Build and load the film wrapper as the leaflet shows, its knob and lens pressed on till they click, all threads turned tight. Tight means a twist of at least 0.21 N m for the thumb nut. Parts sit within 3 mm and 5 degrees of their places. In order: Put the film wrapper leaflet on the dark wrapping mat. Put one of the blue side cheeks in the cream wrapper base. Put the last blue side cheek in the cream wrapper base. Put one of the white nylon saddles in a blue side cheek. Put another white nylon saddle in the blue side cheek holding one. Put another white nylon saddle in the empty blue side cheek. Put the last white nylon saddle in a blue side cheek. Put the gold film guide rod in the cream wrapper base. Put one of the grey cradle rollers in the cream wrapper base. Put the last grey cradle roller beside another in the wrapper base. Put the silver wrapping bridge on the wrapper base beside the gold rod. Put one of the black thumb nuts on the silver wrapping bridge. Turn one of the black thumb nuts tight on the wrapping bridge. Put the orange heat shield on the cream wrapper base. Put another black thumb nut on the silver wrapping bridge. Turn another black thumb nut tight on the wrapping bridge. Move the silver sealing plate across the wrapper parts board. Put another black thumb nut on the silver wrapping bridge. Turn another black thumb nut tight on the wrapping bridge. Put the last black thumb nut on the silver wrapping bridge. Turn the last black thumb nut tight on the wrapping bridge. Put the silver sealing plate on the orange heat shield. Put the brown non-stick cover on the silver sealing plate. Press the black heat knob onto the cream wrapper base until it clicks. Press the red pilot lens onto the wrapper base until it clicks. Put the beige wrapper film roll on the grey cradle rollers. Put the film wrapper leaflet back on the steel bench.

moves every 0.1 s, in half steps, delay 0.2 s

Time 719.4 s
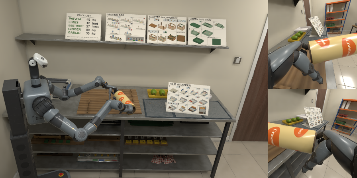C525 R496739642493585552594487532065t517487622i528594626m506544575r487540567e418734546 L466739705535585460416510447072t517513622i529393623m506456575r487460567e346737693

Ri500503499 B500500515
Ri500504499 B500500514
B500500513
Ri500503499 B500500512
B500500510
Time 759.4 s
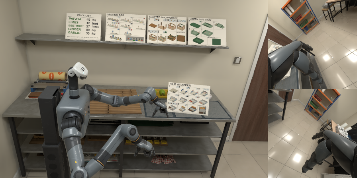C525 R532730500500600500600500503071t517487622i529606623m506544575r487540567e442727450 L568725608500600500400500497071t517513622i529395624m506456575r487460567e472722648

B572500501
B573500500
B573500500
B572500500
B572500500
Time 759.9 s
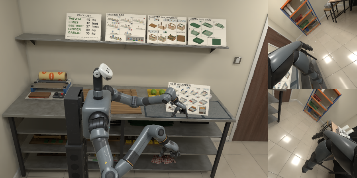C525 R572730502500600500600500503071t517487622i529606623m506544575r487540567e481727452 L608725610500600500400500497071t517513622i529395624m506456575r487460567e511722650

B571500500
B569500500
B567500500
B564500500
B562500500
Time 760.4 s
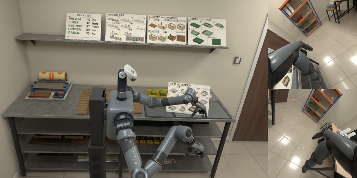C525 R611730503500600500600500503071t517487622i529606623m506544575r487540567e520727453 L647725612500600500400500497071t517513622i529395624m506456575r487460567e550722651

B560500500
B556500500
B552500500
B548500500
B544500500
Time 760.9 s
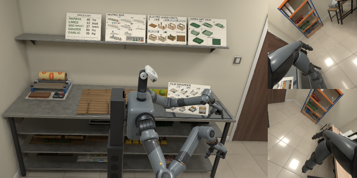C525 R643730504500600500600500503071t517487622i529606623m506544575r487540567e553727455 L679725613500600500400500497071t517513622i529395624m506456575r487460567e583722653

B540500500
B536500501
B531500501
B526500500
B521500500
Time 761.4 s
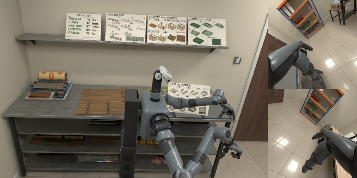C525 R666730505500600500600500503071t517487622i529606623m506544575r487540567e576727456 L701725614500600500400500496071t517513622i529395624m506456575r487460567e606722654

B516500500
R496498500 B510500500
B505500500
hold
hold
